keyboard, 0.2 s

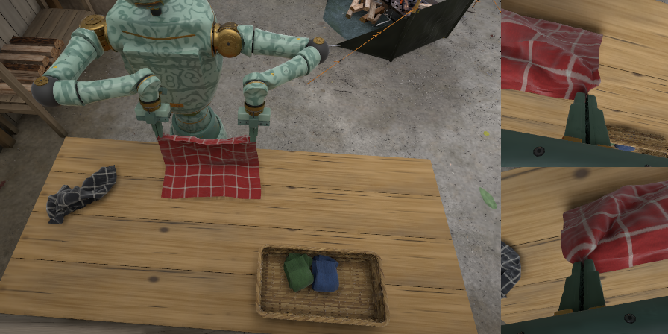R -333 882 619, -2 96 -27, 100 0 -5, 2. L 20 878 599, -1 95 -30, 100 -1 -6, 2. Base. Camera 1900, 1 88 48, 100 -1 0

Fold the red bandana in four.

R> d1 f14 w13 i4 x2 L> d1 f14 w14 i3 x2
